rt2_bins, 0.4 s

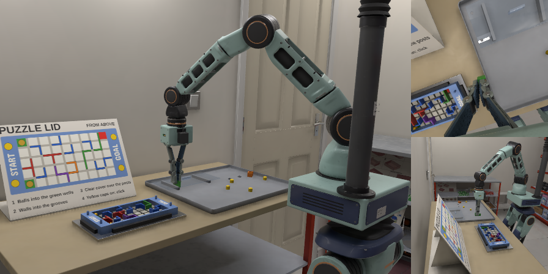R 514 229 90, 1 -1 -100, -11 -99 1, 3. Base. Camera -516 1041 459, 73 -67 -17, -67 -74 3

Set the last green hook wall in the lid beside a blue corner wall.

0 101 215 127 128 128 142 255 128 128 128
